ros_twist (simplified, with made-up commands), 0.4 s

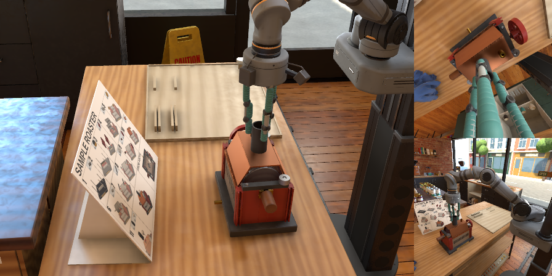R 493 405 242, -1 0 -100, 17 -99 -1, 39. Base. Camera 741 1409 877, -10 -83 -54, -99 11 2

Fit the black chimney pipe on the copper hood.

twist: {linear: {x: 0.000, y: 0.000, z: 0.000}, angular: {x: 0.00, y: 0.00, z: 0.00}}
gripper: {position: 0.050}
cmd_vel: {linear: {x: 0.000, y: 0.000}, angular: {z: 0.000}}
